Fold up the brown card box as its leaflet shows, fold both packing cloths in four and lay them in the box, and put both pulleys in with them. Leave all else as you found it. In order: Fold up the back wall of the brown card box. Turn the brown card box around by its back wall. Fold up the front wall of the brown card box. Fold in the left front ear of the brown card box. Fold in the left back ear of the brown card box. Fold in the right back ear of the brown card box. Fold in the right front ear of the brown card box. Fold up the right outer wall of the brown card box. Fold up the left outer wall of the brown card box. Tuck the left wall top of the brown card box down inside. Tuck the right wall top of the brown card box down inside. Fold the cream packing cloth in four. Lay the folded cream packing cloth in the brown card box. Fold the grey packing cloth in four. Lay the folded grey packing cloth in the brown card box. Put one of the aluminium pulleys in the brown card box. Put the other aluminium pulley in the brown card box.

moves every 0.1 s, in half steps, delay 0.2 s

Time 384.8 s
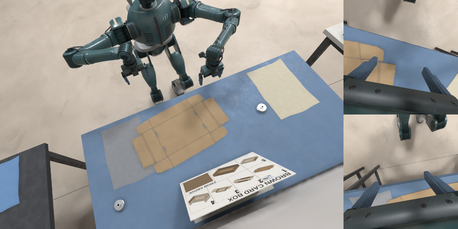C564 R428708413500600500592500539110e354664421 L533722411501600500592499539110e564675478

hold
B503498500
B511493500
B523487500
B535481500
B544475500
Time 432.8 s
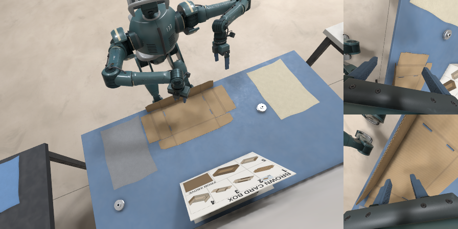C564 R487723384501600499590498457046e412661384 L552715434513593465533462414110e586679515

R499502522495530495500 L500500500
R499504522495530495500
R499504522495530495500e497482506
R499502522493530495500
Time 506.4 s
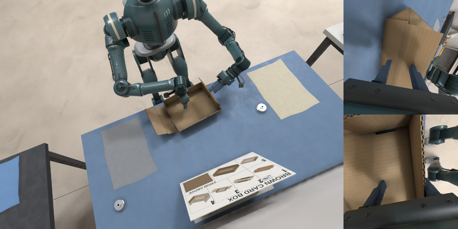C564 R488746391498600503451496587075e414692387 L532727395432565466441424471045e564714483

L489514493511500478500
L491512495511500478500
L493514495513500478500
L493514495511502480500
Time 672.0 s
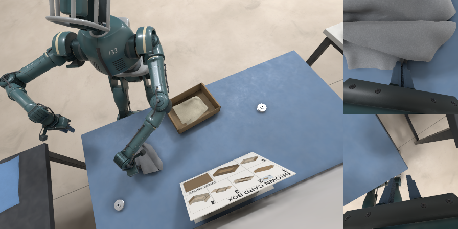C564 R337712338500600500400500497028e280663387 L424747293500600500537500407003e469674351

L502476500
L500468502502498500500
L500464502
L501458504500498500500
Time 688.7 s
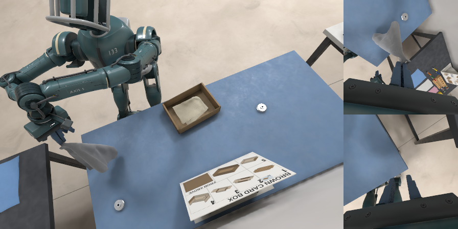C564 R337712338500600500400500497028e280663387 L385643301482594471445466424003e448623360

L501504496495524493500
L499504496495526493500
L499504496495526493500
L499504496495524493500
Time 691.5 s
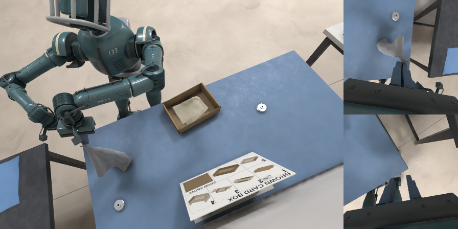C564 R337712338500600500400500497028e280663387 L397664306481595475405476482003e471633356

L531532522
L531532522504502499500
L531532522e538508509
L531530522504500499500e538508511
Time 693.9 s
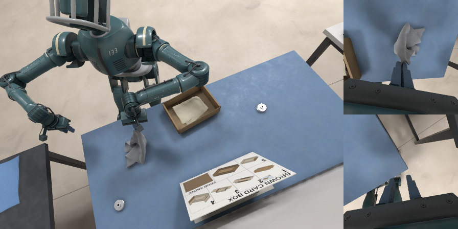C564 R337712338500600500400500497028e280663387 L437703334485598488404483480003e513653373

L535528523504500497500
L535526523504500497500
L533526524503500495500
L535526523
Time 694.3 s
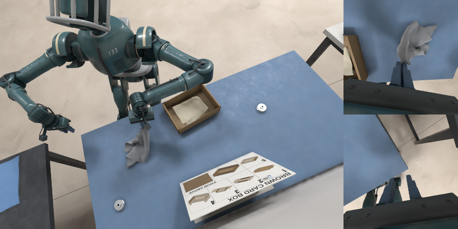C564 R337712338500600500400500497028e280663387 L444708339488599490403486479003e518656379

L535524521504500497500
L533522520504500497500
L527520519
L522516515502500498500
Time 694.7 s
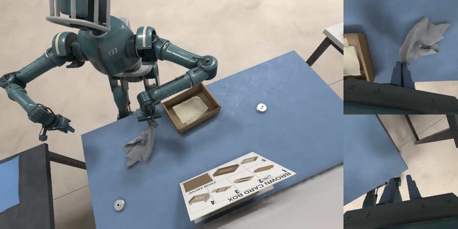C564 R337712338500600500400500497028e280663387 L451714344490599492403488479003e523658385

L518512512502500498500
L515508508
L511506507
hold
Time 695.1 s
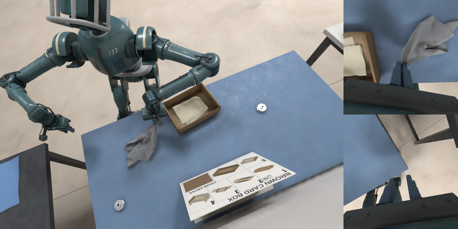C564 R337712338500600500400500497028e280663387 L456717347491599493403490479003e525659389

L500502502
hold
hold
hold
hold
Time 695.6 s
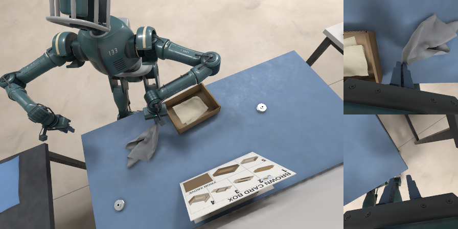C564 R337712338500600500400500497028e280663387 L457717348491599493403490479003e526659390

hold
R510500497500504500504
R521500493500510500500
R533502489500518500500
R543502486500524500500
R550504483500528500500
R556504480500530500500
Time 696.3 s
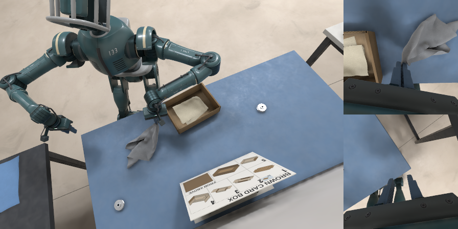C564 R342712337500600500400500506032e284663382 L457717348491599493403490479003e525659390

R558506482500532500500
R558506482500532500500
R558508484500532500500
R556510484500532500500
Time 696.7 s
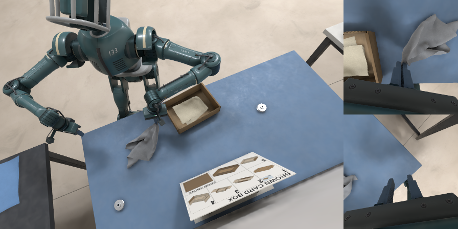C564 R354713333500600500404500528032e293664373 L457717348491599493403490479003e525659390

R557510486500532500500
R557510486500532500500
R557512486498532500500e549500471
R555514488498532500500e549498473
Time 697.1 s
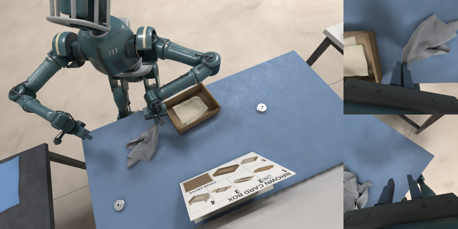C564 R366715330500600501413500549032e303665366 L457717348491599493403490479003e525659390

R555512488500530500500
R555514488500530500500
R559518490500530500500
R561522492500528500500
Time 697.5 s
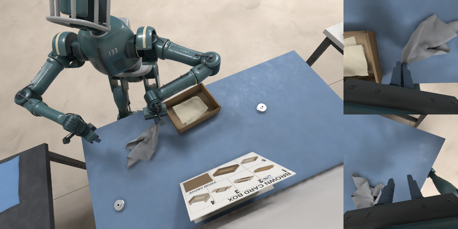C564 R379718327499600500428499570032e313665361 L457717348491599493403490479003e525659390

R561524492500526500500
R561528492498524500500
R560532494498524498500
R558536496500524498500
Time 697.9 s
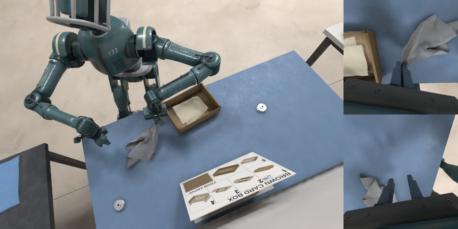C564 R391723325499600501442499581032e325668358 L457717348491599493403490479003e525659390

R550534495500522500500
R546530496498518500500
R536524499498514500500
R524518499500512500500
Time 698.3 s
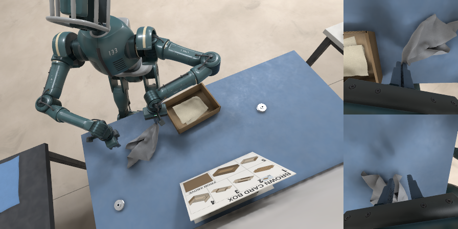C564 R403730324499600500458499591032e336672356 L457717348491599493403490479003e525659390

R512510498
hold
hold
hold
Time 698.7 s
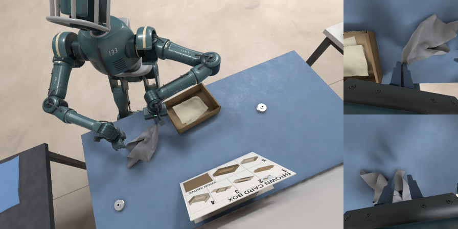C564 R407733324499600500463499593032e340673356 L457717348491599493403490479003e525659390

hold
hold
R498498500
hold
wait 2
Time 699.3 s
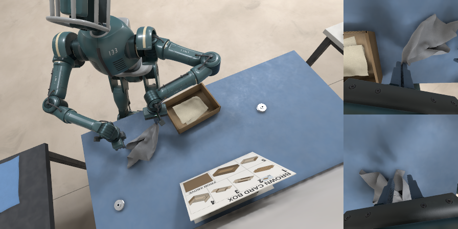C564 R406733324499600500462499593032e339673356 L457717348491599493403490479003e526659390

R502510502
R505518505
R507526507
R507530505
R505532503
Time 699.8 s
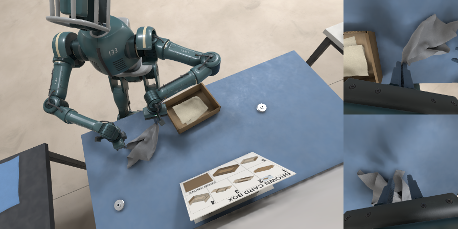C564 R407736325499600500462499593032e340675356 L457717348491599493403490479003e526659390

R502534502
R500530500
R500524500
hold
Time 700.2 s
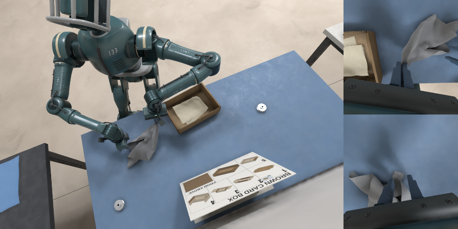C564 R408743325499600500462499593032e341678357 L457717348491599493403490479003e526659390

R500504500
hold
hold
R500500500500500500496
hold
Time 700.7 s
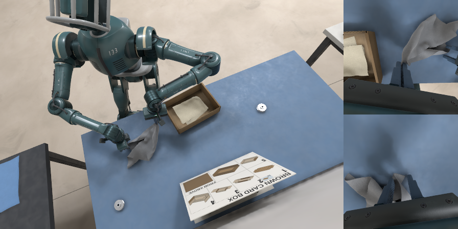C564 R408744325499600500462499593032e341679357 L457717348491599493403490479003e526659390

R500500500500500500496
hold
R500498500500500500496
hold
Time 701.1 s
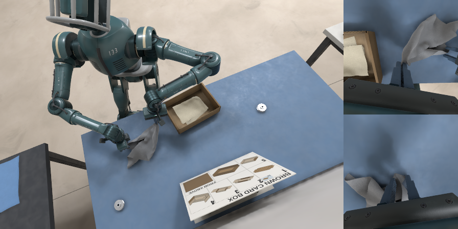C564 R408744325499600500462499593024e341679357 L457717348491599493403490479003e526659390

R500500500500500500496
hold
R500500500500500500496
hold
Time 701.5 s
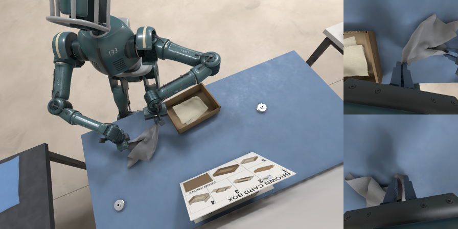C564 R408744325499600500462499593016e341679357 L457717348491599493403490479003e526659390

R500500500500500500497
hold
R500500500500500500497
hold
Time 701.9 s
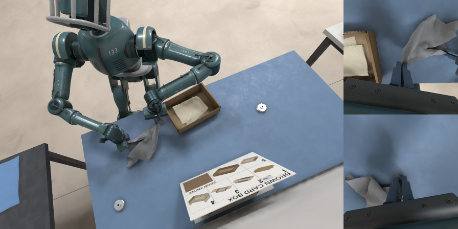C564 R408744325499600500462499593008e341679357 L457717348491599493403490479003e526659390

R500500500500500500497
hold
hold
R500500500500500500506
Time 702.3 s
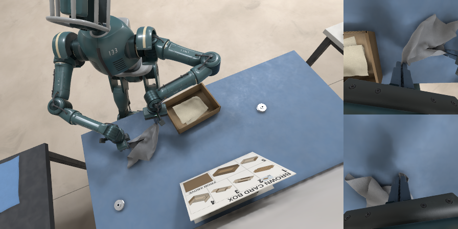C564 R408744325499600500462499593002e341679357 L457717348491599493403490479003e526659390

hold
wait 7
R500494500 L502496498500500498500
R498488498498500498500 L501492496
R495480497 L499486494
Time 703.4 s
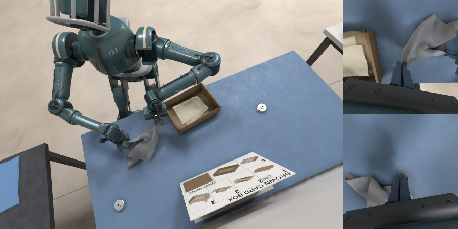C564 R408744325499600500462499593002e341679357 L457717348491599493403490479003e525659390

R495476497 L499482494500498498500
R495468497498500500500 L501478492498496498500e495486495
R494462497496500499500 L503476490497496496500e495486493
R491456495 L502472488e495486493
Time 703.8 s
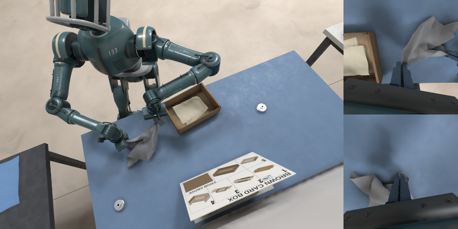C564 R407739325500600499462501593002e339676357 L457714346493599493403492478003e525658389

R491456493498500498500 L500472486497496496500
R493454491498500498500 L500470484497496496500
R493456493496500499500 L502470486497496496500
R493456491 L502472484
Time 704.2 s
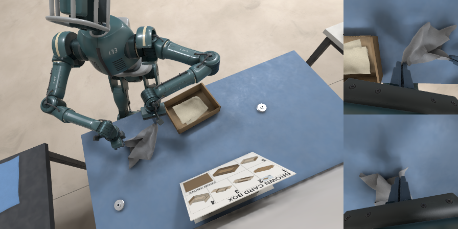C564 R405729323501600496463504593002e336672356 L457708343496599491403494475003e523655387

R492456489498500498500 L502474484498496498500
R492456485498500498500 L502474482498496498500
R492458485496500499500 L504474481497496496500
R494458483 L504474481497498496500
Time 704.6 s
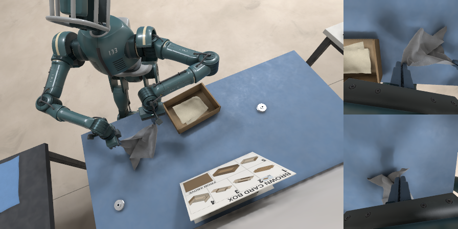C564 R404721321502600494462506592002e334667356 L457703340497599489404494473003e522653385

R495460480496500501500 L501474480498498498500
R497460476496500499500 L501474480498498498500
R497460476 L503474479496496499500
R497462476498500498500 L503476479496496499500
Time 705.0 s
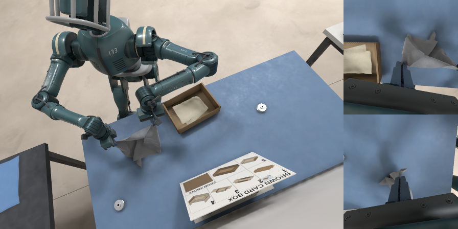C564 R402713317503600492462509592002e334662356 L458697336499599488404496471003e521651383

R496462474496500499500 L503478479498496498500
R496462472496500499500 L503478477498496498500
R498462472496500499500 L505476477497498496500
R500462474 L505476477497498496500
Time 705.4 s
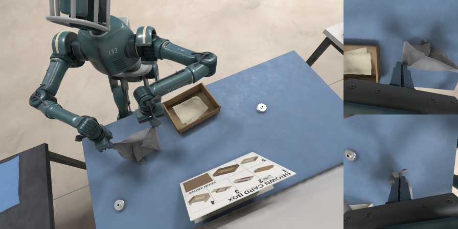C564 R402704312504599489463511592002e335658356 L459692331501599486405496469003e519649381

R500462474496500499500 L505476477498496498500
R500462472496500499500 L505478477498496498500e491484493
R500464472496500499500 L505480475498498498500
R502464471496500499500 L505480475495498497500
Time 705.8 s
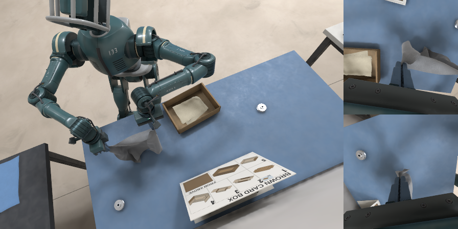C564 R402696306505599487463514592002e338654356 L460687327503599484406497467003e517647379

R504464471496500499500 L507480475
R504464469496500499500 L507480475498498498500
R504466469496500499500 L506480473498496498500
R506468469496500499500 L506482473497496496500
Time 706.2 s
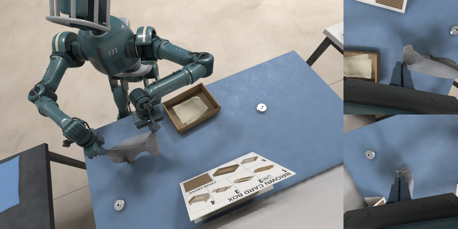C564 R402689300506599485463517591002e343650356 L461683321505598482406498466003e515645377

R508466467494500499500 L506482473497498496500
R508468467 L507484475495498497500
R508472469496500499500 L507486477
R506476473 L507488479498498498500
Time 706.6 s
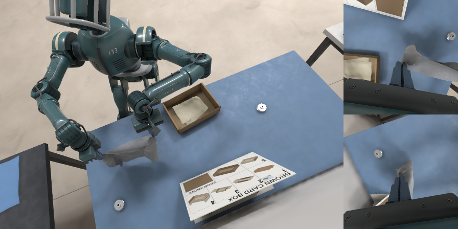C564 R403682293507598482463520591002e351645357 L462679316507598481407499464003e512643375

R505480477496500499500 L506490481
R504484483 L504492485
R502490488 L503494490498500498500
hold
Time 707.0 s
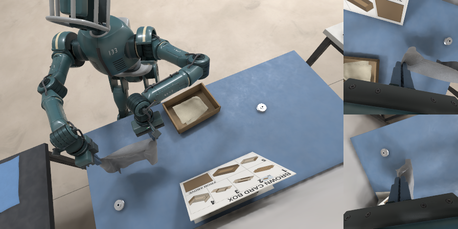C564 R405677288508598480463522590002e360643360 L463677311508598479407500463003e510642373

R502498498
hold
hold
hold
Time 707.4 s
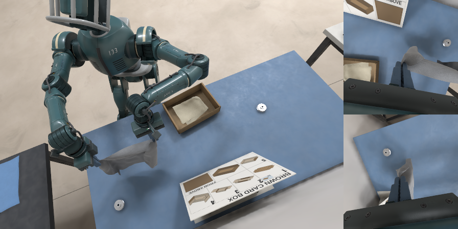C564 R405676287508598479463522590002e364642361 L464676310509597478407500463003e510642373

hold
hold
hold
hold
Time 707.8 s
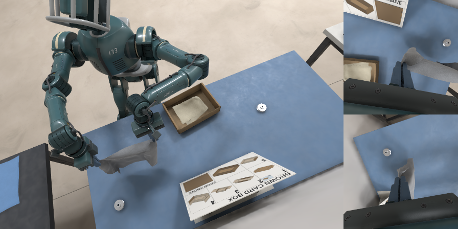C564 R405676287508598479463522590002e364642361 L464676310509597478407500463003e510642373

hold
hold
hold
hold
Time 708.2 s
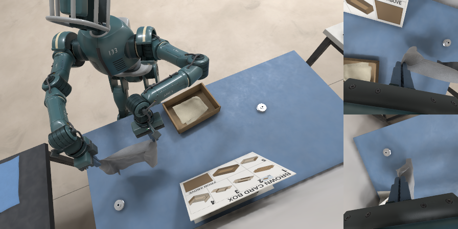C564 R405676287508598479463522590002e363642361 L464676310509597478407500463003e510642373

hold
hold
hold
hold
